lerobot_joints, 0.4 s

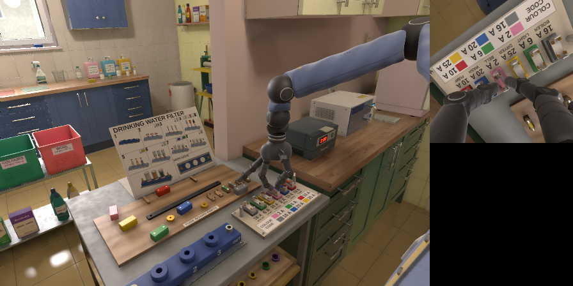R joints 116 52 -124 120 -71 7 96, 649 -335 54, 0 0 -100, 53 85 0, 65, tips 0 -16 177, 15 15 178, -15 129 153. Torso joints 676. Base. Camera 107 310 596, 75 -52 -41, -59 -81 -4
{"j1.pos": 115.9, "j2.pos": 52.2, "j3.pos": -124.4, "j4.pos": 119.7, "j5.pos": -71.2, "j6.pos": 6.9, "j7.pos": 95.9, "grip.pos": 43, "thumb_x.pos": 0.0, "thumb_y.pos": -16.2, "thumb_z.pos": 177.0, "index_x.pos": 15.2, "index_y.pos": 14.6, "index_z.pos": 177.7, "middle_x.pos": -15.2, "middle_y.pos": 128.7, "middle_z.pos": 153.1, "t1.pos": 675.6, "forward.pos": 0.0, "left.pos": 0.0, "turn_left.pos": 0.0}

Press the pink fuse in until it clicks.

{"j1.pos": 114.8, "j2.pos": 51.5, "j3.pos": -122.4, "j4.pos": 118.7, "j5.pos": -72.1, "j6.pos": 7.4, "j7.pos": 122.4, "grip.pos": 43, "thumb_x.pos": 0.0, "thumb_y.pos": -16.6, "thumb_z.pos": 176.8, "index_x.pos": 15.2, "index_y.pos": 14.4, "index_z.pos": 177.7, "middle_x.pos": -15.2, "middle_y.pos": 128.4, "middle_z.pos": 153.4, "t1.pos": 677.8, "forward.pos": 0.0, "left.pos": 0.0, "turn_left.pos": 0.0}
